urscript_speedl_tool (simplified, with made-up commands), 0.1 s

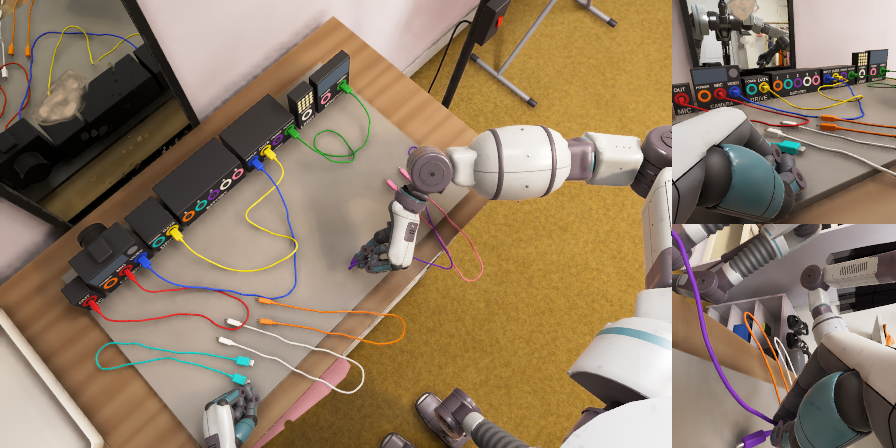R 60 1027 253, -70 70 -13, 16 -3 -99, 0, tips 21 49 153, 25 65 155, 9 56 78. L -187 1101 -30, 29 82 49, 53 29 -80, 0, tips 46 -81 125, 29 -56 79, 7 -50 80. Base. Camera 1095, 0 95 31, 100 0 0

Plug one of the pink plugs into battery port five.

right: speedl(in_tool([0.057, 0.038, 0.022, -0.27, 0.01, -0.30]), a=5)
right: rq_move(255)
right: set_thumb([0.000, -0.040, 0.020])
right: set_index([-0.010, 0.030, 0.020])
right: set_middle([0.000, 0.000, 0.000])
left: speedl(in_tool([0.000, 0.000, 0.000, 0.00, 0.00, 0.00]), a=5)
left: rq_move(255)
left: set_thumb([0.000, 0.000, 0.000])
left: set_index([0.000, 0.000, 0.000])
left: set_middle([0.000, 0.000, 0.000])
set_base([0.000, 0.000, 0.00])
